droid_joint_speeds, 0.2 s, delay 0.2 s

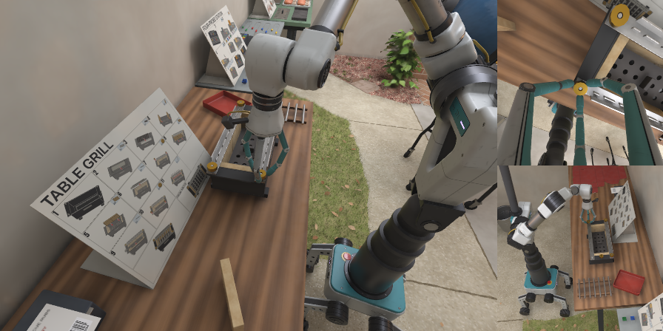R joints 141 -4 -118 101 137 -60 165, 470 148 996, 0 0 -100, 7 -100 0, 27, tips 0 -20 199, 17 10 199, -18 10 200. Torso joints 292. Base. Camera 362 583 1462, 22 -68 -70, -94 -34 3

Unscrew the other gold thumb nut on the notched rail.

[-0.24, 0.16, 0.23, 0.04, -0.34, -0.21, -1.12, 0.95, 0.000, 0.001, 0.001, 0.002, -0.002, -0.002, -0.005, 0.003, -0.002, 0.000, 0.000, 0.000, 0.00]
